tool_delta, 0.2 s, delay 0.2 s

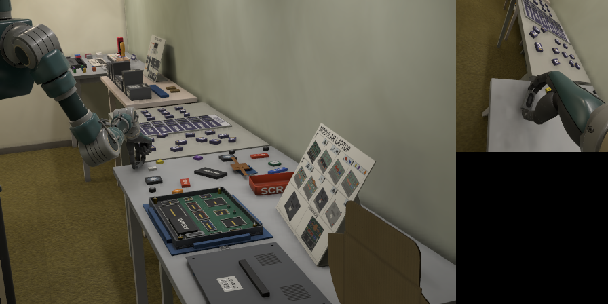R -365 682 2258, -1 100 0, 25 0 97, 45, tips 15 16 124, 24 76 125, 6 76 125, -10 40 62, -21 40 56. Base. Camera 704, -1 28 96, 100 4 0

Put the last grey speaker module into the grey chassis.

R473463445500500500485t500509499i500495499m500496499r500500496l500501497 B500500500
